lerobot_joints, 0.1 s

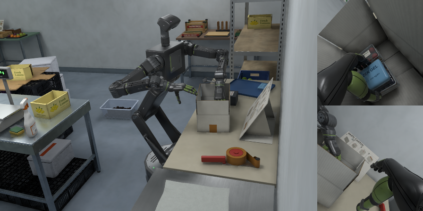R joints -48 66 58 124 104 -41 -23, 402 -365 1065, 43 25 -87, 75 43 50, 96, tips 15 -12 123, 21 106 124, 4 106 125, -12 107 121, -28 104 102. L joints 82 12 -98 84 78 -44 9, 480 -109 895, -1 1 -100, -39 92 1, 79, tips 15 0 124, 21 -94 125, 4 -94 125, -13 -94 122, -27 -91 108. Torso joints 433. Base. Camera 1301 -1863 1845, -54 72 -42, 82 56 -9
{"right_j1.pos": -47.7, "right_j2.pos": 66.4, "right_j3.pos": 58.3, "right_j4.pos": 123.9, "right_j5.pos": 103.5, "right_j6.pos": -41.2, "right_j7.pos": -23.5, "right_grip.pos": 100, "right_thumb_x.pos": 15.3, "right_thumb_y.pos": -12.1, "right_thumb_z.pos": 122.9, "right_index_x.pos": 20.9, "right_index_y.pos": 106.3, "right_index_z.pos": 124.0, "right_middle_x.pos": 4.2, "right_middle_y.pos": 106.1, "right_middle_z.pos": 125.2, "right_ring_x.pos": -12.2, "right_ring_y.pos": 107.3, "right_ring_z.pos": 121.3, "right_little_x.pos": -28.1, "right_little_y.pos": 104.3, "right_little_z.pos": 102.2, "left_j1.pos": 81.9, "left_j2.pos": 11.7, "left_j3.pos": -97.5, "left_j4.pos": 84.0, "left_j5.pos": 77.6, "left_j6.pos": -43.8, "left_j7.pos": 9.2, "left_grip.pos": 82, "left_thumb_x.pos": 15.3, "left_thumb_y.pos": 0.2, "left_thumb_z.pos": 124.4, "left_index_x.pos": 20.9, "left_index_y.pos": -93.8, "left_index_z.pos": 125.4, "left_middle_x.pos": 3.6, "left_middle_y.pos": -93.6, "left_middle_z.pos": 125.0, "left_ring_x.pos": -12.6, "left_ring_y.pos": -94.2, "left_ring_z.pos": 121.7, "left_little_x.pos": -26.8, "left_little_y.pos": -91.1, "left_little_z.pos": 108.4, "t1.pos": 433.3, "forward.pos": 0.0, "left.pos": 0.0, "turn_left.pos": 0.0}

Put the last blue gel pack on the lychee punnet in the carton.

{"right_j1.pos": -47.7, "right_j2.pos": 66.4, "right_j3.pos": 58.5, "right_j4.pos": 124.0, "right_j5.pos": 103.5, "right_j6.pos": -41.4, "right_j7.pos": -23.3, "right_grip.pos": 100, "right_thumb_x.pos": 14.6, "right_thumb_y.pos": -12.2, "right_thumb_z.pos": 123.0, "right_index_x.pos": 21.1, "right_index_y.pos": 105.7, "right_index_z.pos": 124.3, "right_middle_x.pos": 4.0, "right_middle_y.pos": 106.2, "right_middle_z.pos": 124.9, "right_ring_x.pos": -12.2, "right_ring_y.pos": 107.1, "right_ring_z.pos": 121.3, "right_little_x.pos": -28.0, "right_little_y.pos": 104.3, "right_little_z.pos": 102.4, "left_j1.pos": 86.0, "left_j2.pos": 12.5, "left_j3.pos": -95.2, "left_j4.pos": 86.2, "left_j5.pos": 81.0, "left_j6.pos": -47.4, "left_j7.pos": 9.6, "left_grip.pos": 82, "left_thumb_x.pos": 15.0, "left_thumb_y.pos": 0.7, "left_thumb_z.pos": 124.3, "left_index_x.pos": 20.8, "left_index_y.pos": -94.5, "left_index_z.pos": 125.3, "left_middle_x.pos": 3.7, "left_middle_y.pos": -93.8, "left_middle_z.pos": 125.0, "left_ring_x.pos": -12.5, "left_ring_y.pos": -94.5, "left_ring_z.pos": 121.7, "left_little_x.pos": -27.8, "left_little_y.pos": -94.5, "left_little_z.pos": 106.7, "t1.pos": 432.2, "forward.pos": 0.0, "left.pos": 0.1, "turn_left.pos": 0.0}
